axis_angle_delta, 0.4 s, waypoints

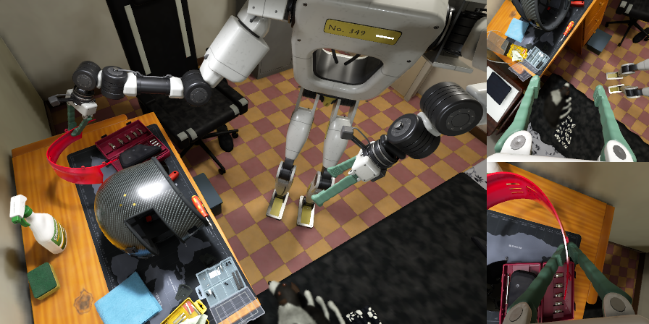R 473 -897 190, 31 -39 -87, -35 -90 28, 0. L 549 1 361, 7 -48 -88, -94 26 -22, 116. Camera 1027 -121 1022, -59 -13 -80, -28 96 4

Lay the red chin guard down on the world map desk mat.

right position: -0.9 -0.1 -7.6; rotation: 0.65 0.67 0.35 6.5; gripper: 0.0
left position: 0.0 0.0 0.0; rotation: -0.45 0.20 -0.87 0.1
